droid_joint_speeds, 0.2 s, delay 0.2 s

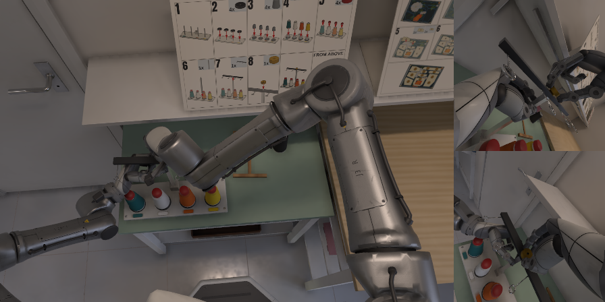R joints 91 22 -108 110 34 -56 102, 542 145 1005, 0 0 -100, 84 54 0, 18, tips 16 33 134, 26 68 136, 5 67 135, -11 45 63. L joints 34 58 -87 100 66 41 75, 545 155 936, 0 -100 0, -100 0 0, 6, tips 16 -37 134, 26 -59 135, 7 -59 134, -11 -47 60. Torso joints 849. Base. Camera 151 -5 1884, 41 -3 -91, -8 -100 0

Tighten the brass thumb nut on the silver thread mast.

[-0.05, -0.12, 0.10, 0.01, 0.14, -0.51, 0.44, 0.98, 0.000, 0.011, -0.011, 0.001, -0.010, -0.005, 0.000, -0.014, -0.006, 0.000, 0.000, 0.000, 0.00, 0.00, 0.00, 0.01, 0.00, 0.00, -0.01, 1.00, 0.000, 0.000, 0.000, 0.000, 0.000, 0.000, 0.000, 0.000, 0.000, 0.000, 0.000, 0.000, 0.000, 0.000, 0.000, 0.00]
